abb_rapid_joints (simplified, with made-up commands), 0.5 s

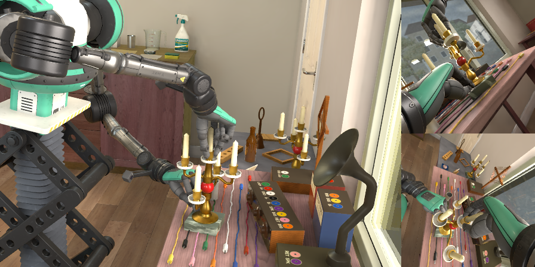R joints 109 55 -113 109 104 -40 -20, 480 -113 272, 0 -1 -100, 41 91 -1, 13, tips 13 33 123, 24 61 125, 6 61 125, -10 40 59, -21 40 53. L joints 3 13 -42 92 53 11 -46, 451 -79 102, 63 -44 -64, -53 36 -77, 0, tips 14 -46 122, 23 -48 125, 5 -51 126, -10 -43 56, -22 -41 51. Torso joints 245. Base. Camera 657 -1238 703, -17 93 -32, 98 20 6
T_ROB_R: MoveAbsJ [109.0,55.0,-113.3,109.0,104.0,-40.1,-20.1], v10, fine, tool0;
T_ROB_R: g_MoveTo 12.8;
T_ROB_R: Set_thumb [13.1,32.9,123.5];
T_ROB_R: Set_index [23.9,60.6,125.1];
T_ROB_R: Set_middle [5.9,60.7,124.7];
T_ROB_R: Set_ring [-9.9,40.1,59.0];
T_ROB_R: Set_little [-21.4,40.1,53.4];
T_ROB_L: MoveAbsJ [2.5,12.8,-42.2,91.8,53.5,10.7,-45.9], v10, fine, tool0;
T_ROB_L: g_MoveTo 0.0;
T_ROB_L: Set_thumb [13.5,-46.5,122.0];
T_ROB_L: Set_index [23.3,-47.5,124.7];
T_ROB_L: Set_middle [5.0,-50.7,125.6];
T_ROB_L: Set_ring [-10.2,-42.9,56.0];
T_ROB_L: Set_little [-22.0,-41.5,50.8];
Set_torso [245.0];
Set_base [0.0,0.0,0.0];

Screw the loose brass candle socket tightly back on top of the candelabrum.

T_ROB_R: MoveAbsJ [102.4,54.9,-106.1,122.3,54.1,-56.5,60.0], v150, fine, tool0;
T_ROB_R: g_MoveTo 0.1;
T_ROB_R: Set_thumb [17.9,41.0,121.6];
T_ROB_R: Set_index [22.8,55.9,124.1];
T_ROB_R: Set_middle [5.7,57.2,123.7];
T_ROB_R: Set_ring [-9.9,41.1,57.0];
T_ROB_R: Set_little [-21.6,41.9,51.2];
T_ROB_L: MoveAbsJ [2.8,13.0,-42.6,91.3,53.6,11.1,-45.7], v10, fine, tool0;
T_ROB_L: Set_thumb [16.7,-54.7,118.7];
T_ROB_L: Set_index [21.7,-43.7,122.6];
T_ROB_L: Set_middle [5.1,-44.5,122.0];
T_ROB_L: Set_ring [-10.3,-43.0,55.8];
T_ROB_L: Set_little [-21.7,-41.5,50.8];
Set_torso [246.3];
Set_base [0.0,-0.1,0.0];
